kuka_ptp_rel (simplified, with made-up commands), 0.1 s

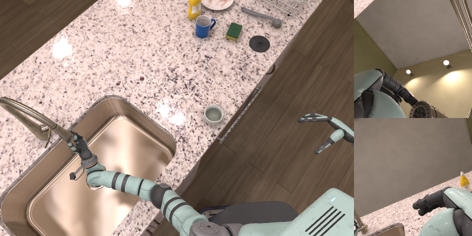R joints 53 73 -5 139 -97 57 -101, 304 -78 455, -20 90 -38, 97 25 8, 81, tips 13 -10 103, 18 89 104, 3 90 105. L joints 36 23 85 57 133 -76 97, 421 699 238, 12 25 96, -98 -12 15, 18, tips 12 -17 104, 13 -60 105, 6 -37 54. Torso joints 340. Camera 61 325 1190, 40 -3 -92, -6 -100 0

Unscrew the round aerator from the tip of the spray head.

R: PTP_REL {A1 0.04, A2 -0.05, A3 -0.12, A4 -0.08, A5 -0.02, A6 0.00, A7 -0.06}
L: PTP_REL {A1 -0.61, A2 3.22, A3 -1.37, A4 -5.66, A5 4.34, A6 -5.68, A7 4.71}
L: GRIP(3.1)
L: SET_middle({middle_x 0.0, middle_y -0.5, middle_z -0.9})
